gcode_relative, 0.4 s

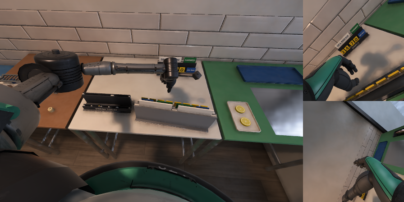R 336 -363 605, 66 75 6, 74 -63 -21, 96, tips 15 -12 123, 21 106 124, 4 106 125, -13 107 122, -28 104 102. L 526 45 128, -5 2 -100, -99 -10 5, 17, tips 15 -31 124, 23 -63 126, 6 -62 125, -10 -40 66, -21 -39 59. Base. Head 15 53. Camera 72 19 611, 58 16 -80, 26 -97 0

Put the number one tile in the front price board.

T2 G91 G1 X-0.6 Y-0.3 Z3.0
